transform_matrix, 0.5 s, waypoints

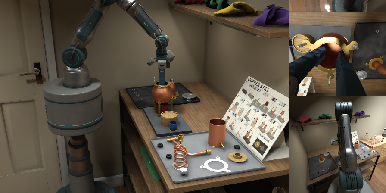R 505 -179 194, 0 0 -100, 30 95 1, 34. Base. Camera -51 -1941 825, 23 90 -36, 97 -25 -2
matrix: -0.954 0.300 0.005 0.505 0.300 0.954 0.004 -0.179 -0.003 0.005 -1.000 0.194; gripper: 0.034
base: 0.000 0.000 0.000

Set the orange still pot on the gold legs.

matrix: -0.954 0.301 0.010 0.504 0.301 0.954 0.000 -0.181 -0.009 0.003 -1.000 0.202; gripper: 0.024
